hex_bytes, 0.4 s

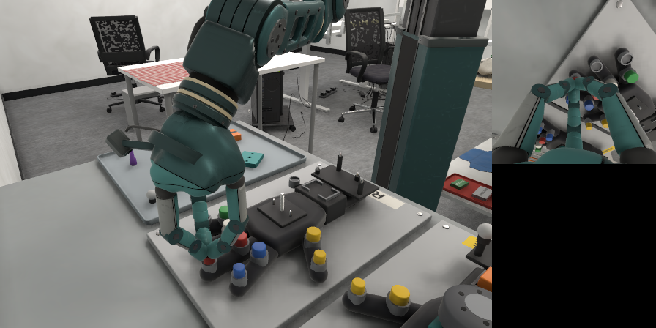R -55 263 297, -1 100 -1, 72 2 69, 0, tips 0 -6 153, 8 4 153, -8 5 153. Base. Camera 332, -1 47 88, 100 3 0

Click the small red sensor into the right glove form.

7F17D76BC800800800FFE80080080081080E805800800800800800800
